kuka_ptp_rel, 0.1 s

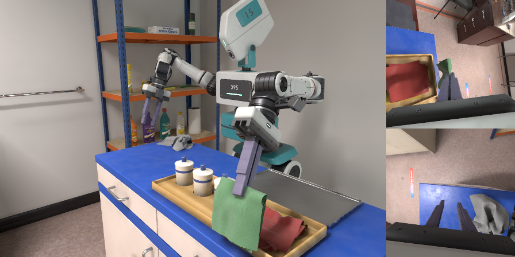R joints 135 43 -125 112 -80 69 -25, 497 -214 121, 34 -2 -94, -94 7 -34, 40. L joints 103 46 -100 37 -91 59 87, 714 572 138, 58 21 -79, 80 1 59, 3. Torso joints 219. Base. Camera 1114 934 404, -59 -77 -24, -79 61 -1

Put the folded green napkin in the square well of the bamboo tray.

L: PTP_REL {A1 -0.37, A2 0.80, A3 -0.05, A4 1.23, A5 -0.14, A6 -0.65, A7 0.37}
L: GRIP(0.0)
